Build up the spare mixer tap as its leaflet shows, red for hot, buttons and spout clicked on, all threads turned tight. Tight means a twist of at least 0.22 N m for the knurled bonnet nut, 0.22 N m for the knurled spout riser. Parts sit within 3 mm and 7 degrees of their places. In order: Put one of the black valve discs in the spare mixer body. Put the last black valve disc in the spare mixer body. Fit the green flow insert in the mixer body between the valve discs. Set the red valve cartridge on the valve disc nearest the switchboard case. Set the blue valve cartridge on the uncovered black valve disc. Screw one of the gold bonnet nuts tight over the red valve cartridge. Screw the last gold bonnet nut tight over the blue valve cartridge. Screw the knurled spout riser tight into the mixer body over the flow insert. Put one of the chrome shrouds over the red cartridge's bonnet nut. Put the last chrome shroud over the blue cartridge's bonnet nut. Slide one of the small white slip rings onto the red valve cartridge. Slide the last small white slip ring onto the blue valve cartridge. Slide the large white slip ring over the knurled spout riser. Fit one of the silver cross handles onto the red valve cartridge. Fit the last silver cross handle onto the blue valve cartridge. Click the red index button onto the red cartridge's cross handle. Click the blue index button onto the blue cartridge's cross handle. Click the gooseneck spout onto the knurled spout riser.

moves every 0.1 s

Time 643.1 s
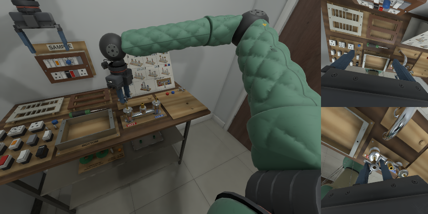C539 R459577360500600500537500593032e583508378 L382530387500600500592500538110e338494269 E477538

R500504499
R501502499
hold
hold
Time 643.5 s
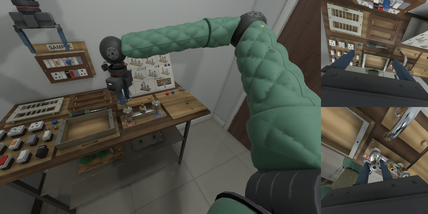C539 R458578360500600500537500593032e583509378 L382530387500600500592500538110e337494269 E477538

hold
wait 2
R502499500
hold
hold
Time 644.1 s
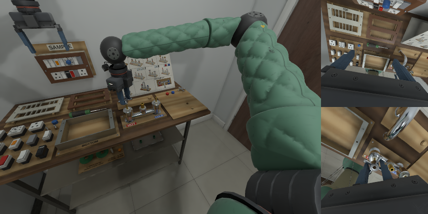C539 R459578361500600500537500593032e583509378 L382530387500600500592500538110e337494269 E477538

R501498499
hold
R501499499
R501503499
R501507499
R501508499
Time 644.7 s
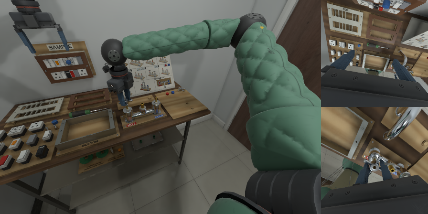C539 R459581361500600500537500593032e583510378 L382530387500600500592500538110e337494269 E477538

R501505499
R501503499
R501502499
hold
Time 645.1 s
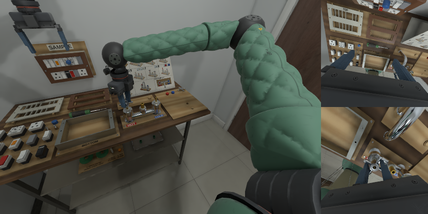C539 R459583361500600500537500593032e583512379 L382530387500600500592500538110e337494269 E477538

hold
hold
R500504499e495503502
R500510499
R501511499
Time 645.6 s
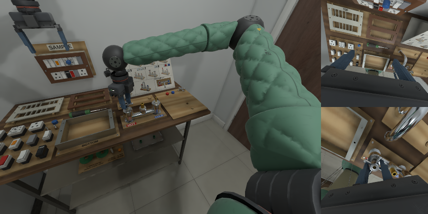C539 R459586361500600500537500593032e582512379 L382530387500600500592500538110e337494269 E477538

R501509499
R501505499
R501502499500500500510
R501500499500500500509
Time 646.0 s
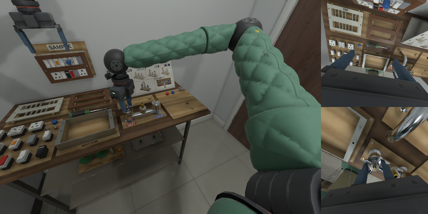C539 R459588360500600500537500593042e582513379 L382530387500600500592500538110e337494269 E477538

hold
hold
R500497499
R500492499
R502486501500500500505
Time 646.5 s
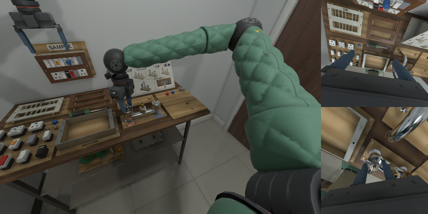C539 R459587360500600500537500593041e582513379 L382530387500600500592500538110e337494269 E477538

R508479507
R517474515e518495494
R527482525e528501493
R535493532500499500500e535509493
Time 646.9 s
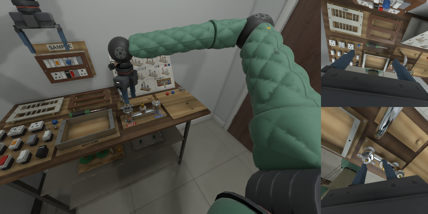C539 R465579367500600500537500593046e591511377 L382530387500600500592500538110e338494269 E477538

R539503536500498500500
R539506537501498500500
R538509537
R537508536500499500500e529516492
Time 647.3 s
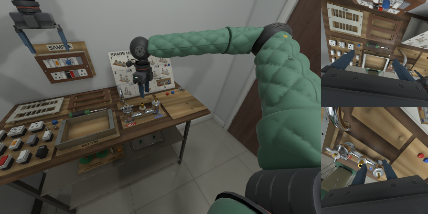C539 R481582382500600500534500594046e607518372 L382530387500600500592500538110e337494269 E477538

R537508536500498500500e527514491
R537508536e523515492
R537509536501499499500e523515492
R538508537500499499500e521513492
